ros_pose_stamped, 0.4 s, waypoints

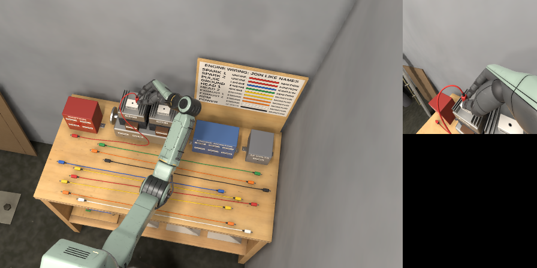R 796 171 322, -30 71 -63, 92 40 1, 0, tips 21 41 149, 22 67 149, 8 54 76, -14 51 67. Base. Camera 36 -247 1746, 43 8 -90, 30 -95 6
pose: {position: {x: 0.7964, y: 0.1712, z: 0.3224}, orientation: {x: -0.492, y: -0.757, z: -0.240, w: 0.357}}
gripper: {position: 0.0005}
thumb: {thumb_x: 0.0205, thumb_y: 0.0407, thumb_z: 0.1488}
index: {index_x: 0.0219, index_y: 0.0669, index_z: 0.1494}
middle: {middle_x: 0.0082, middle_y: 0.0537, middle_z: 0.0761}
ring: {ring_x: -0.0136, ring_y: 0.0512, ring_z: 0.0671}
base: {forward: 0.0000, left: 0.0000, turn_left: 0.000}

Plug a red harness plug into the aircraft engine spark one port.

pose: {position: {x: 0.8278, y: 0.1837, z: 0.2981}, orientation: {x: -0.495, y: -0.751, z: -0.250, w: 0.359}}
gripper: {position: 0.0000}
thumb: {thumb_x: 0.0283, thumb_y: 0.0785, thumb_z: 0.1320}
index: {index_x: 0.0279, index_y: 0.0358, index_z: 0.1344}
middle: {middle_x: 0.0082, middle_y: 0.0538, middle_z: 0.0760}
ring: {ring_x: -0.0136, ring_y: 0.0513, ring_z: 0.0671}
